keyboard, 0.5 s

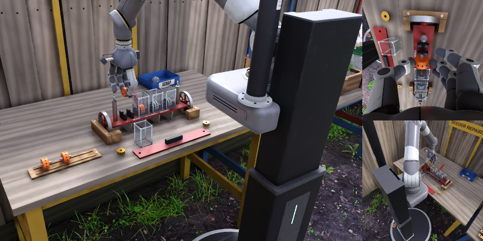R -203 531 1238, 0 100 0, -59 0 81, 34, tips 0 -31 176, 30 39 178, 0 26 179, -30 39 178. Base. Camera 719, 2 47 88, 100 -4 0

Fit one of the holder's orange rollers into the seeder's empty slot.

> f54 x15
